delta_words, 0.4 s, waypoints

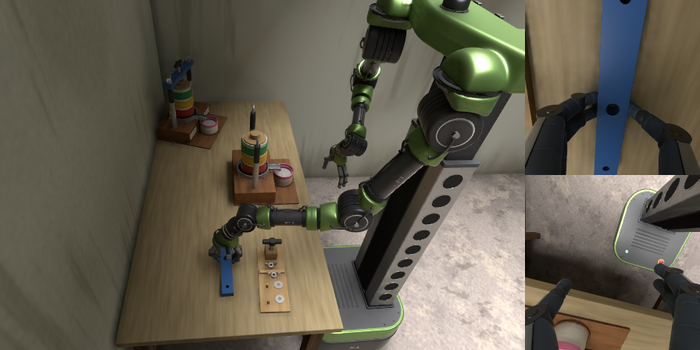R 380 1060 1167, 0 100 0, 46 0 -89, 115, tips 0 -67 145, 12 65 147, -12 65 147. L -69 1115 748, 0 100 0, -99 0 -12, 34, tips 0 26 145, 12 -25 146, -12 -25 146. Base. Camera 1135, 4 68 73, 100 -6 0

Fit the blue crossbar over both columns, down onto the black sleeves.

R right 0 open 1t500500500i500500500m500500500 L left 1 up 64 away 32 tipaway 0 close 15t500475491i500519494m500521493 B500500500
